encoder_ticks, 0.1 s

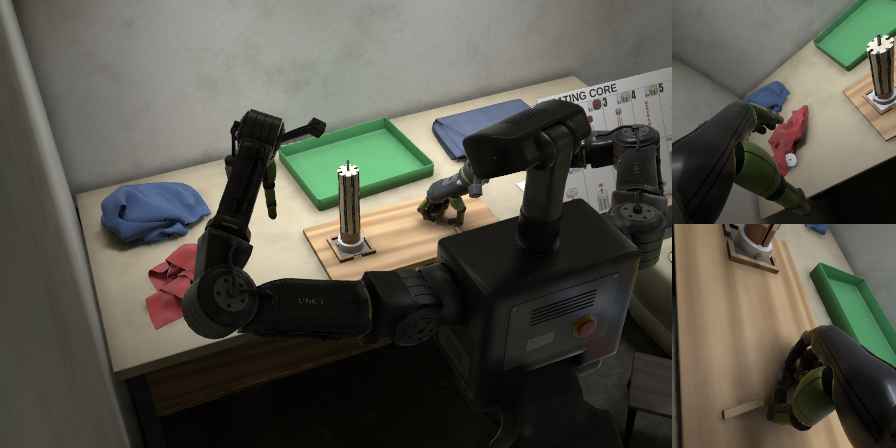R joints 86 43 -99 99 80 -42 9, 516 -103 13, -1 0 -100, 65 76 -1, 15, tips 17 26 107, 17 68 108, 6 43 74, -10 40 66, -21 39 59. L joints 7 111 29 115 105 -80 34, 378 354 327, 0 0 -100, -100 0 0, 96, tips 15 12 123, 21 -106 124, 4 -106 125, -13 -107 122, -28 -104 102. Torso joints 328. Base. Camera -787 631 1180, 74 -27 -62, -37 -93 -4
3031,2537,919,3171,2961,1566,2156,15,17,26,107,17,68,108,6,43,74,-10,40,66,-21,39,59,2124,3310,2376,3351,3245,1140,2431,96,15,12,123,21,-106,124,4,-106,125,-13,-107,122,-28,-104,102,328,0,0,2048

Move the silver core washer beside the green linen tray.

3030,2538,919,3171,2960,1566,2155,10,17,29,107,18,63,108,6,43,74,-10,40,65,-21,39,59,2123,3310,2376,3351,3245,1140,2431,96,15,12,123,21,-106,124,4,-106,125,-13,-107,122,-28,-104,102,328,0,0,2048
